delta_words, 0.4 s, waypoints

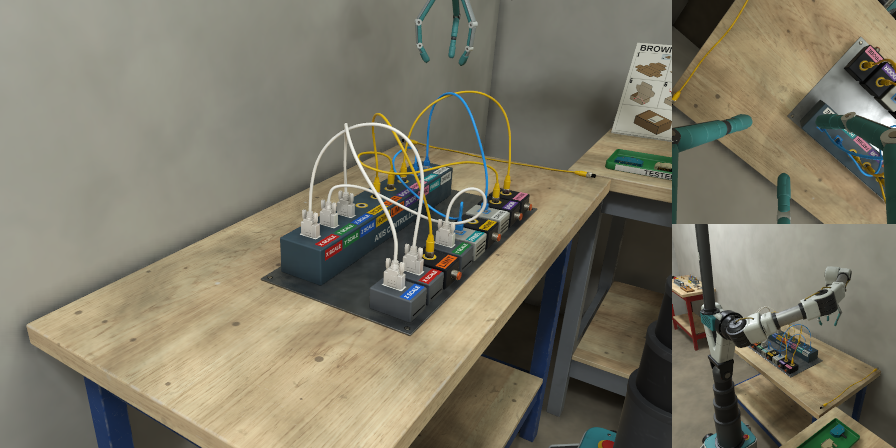R 256 222 1431, 1 100 3, -40 3 -92, 79, tips 0 -46 200, 40 23 200, -40 23 199. Base. Camera 532, 0 41 91, 100 0 0

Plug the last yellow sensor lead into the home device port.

R right 2 away 2 tipaway 0 open 1t500500500i500500500m500501500 B519396501
